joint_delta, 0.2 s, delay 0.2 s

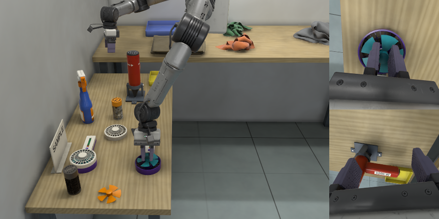R joints 71 12 -82 91 70 -87 -125, 504 51 242, 6 11 -99, 39 -92 -8, 94. L joints -28 93 -36 92 54 -35 -52, 208 700 57, -3 35 -94, 100 8 0, 19. Torso joints 448. Base. Camera 33 1632 830, 10 -85 -51, -99 -11 -1

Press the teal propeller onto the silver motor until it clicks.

L503484506492494493492481 B500500500
